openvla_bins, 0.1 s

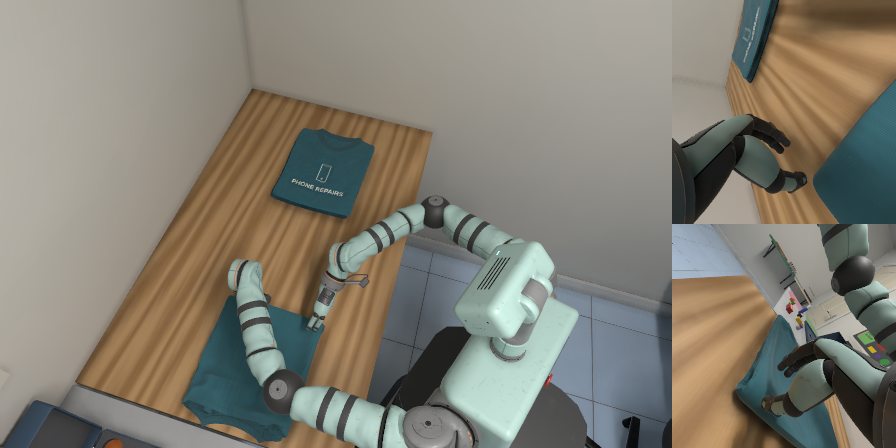R -52 262 1261, -28 62 73, -39 62 -68, 39, tips 13 14 104, 18 65 105, 3 65 105. L -273 166 1300, -46 58 67, -15 69 -71, 39, tips 13 -14 104, 18 -65 105, 3 -65 106. Base. Camera 2061, 5 -55 -83

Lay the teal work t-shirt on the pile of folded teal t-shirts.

127 126 128 118 123 131 123 128 128 128 128 128 128 128 128 128 127 132 126 117 127 129 122 128 128 128 128 127 128 128 128 128 128 128 128
